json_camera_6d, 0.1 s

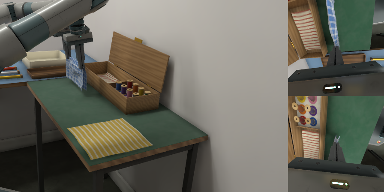R -305 -145 1567, 3 90 43, -85 25 -46, 2. L -406 -214 1717, 3 90 44, -85 25 -46, 2. Base. Camera 1382, 8 -93 -37
{"right": {"position": [-0.305, -0.145, 1.567], "rotation": [0.519, 0.350, -0.780, -0.854, 0.249, -0.457], "gripper": 0.002}, "left": {"position": [-0.406, -0.214, 1.717], "rotation": [0.522, 0.357, -0.775, -0.853, 0.251, -0.458], "gripper": 0.002}, "base": [0.000, 0.000, 0.000]}

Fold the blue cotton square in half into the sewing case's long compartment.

{"right": {"position": [-0.308, -0.149, 1.577], "rotation": [0.519, 0.352, -0.779, -0.854, 0.254, -0.454], "gripper": 0.003}, "left": {"position": [-0.409, -0.218, 1.727], "rotation": [0.521, 0.358, -0.775, -0.853, 0.255, -0.456], "gripper": 0.003}, "base": [0.000, 0.000, 0.000]}
